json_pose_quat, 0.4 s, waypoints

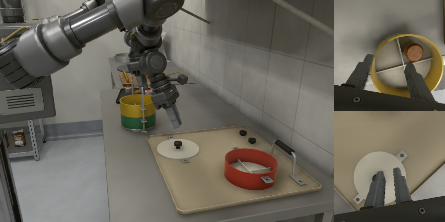R 496 -267 123, 30 -26 -92, -66 -75 -1, 16. L 494 74 156, 15 -9 -98, -52 -86 0, 54. Base. Camera 133 -1055 484, 36 87 -35, 92 -38 0
{"right": {"position": [0.496, -0.267, 0.123], "rotation": [0.068, 0.916, -0.346, 0.191], "gripper": 0.016}, "left": {"position": [0.494, 0.074, 0.156], "rotation": [0.024, 0.959, -0.268, 0.084], "gripper": 0.054}, "base": [0.000, 0.000, 0.000]}

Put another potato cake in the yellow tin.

{"right": {"position": [0.496, -0.265, 0.124]}, "left": {"position": [0.526, 0.218, 0.127], "rotation": [0.003, 0.986, -0.167, 0.022]}}
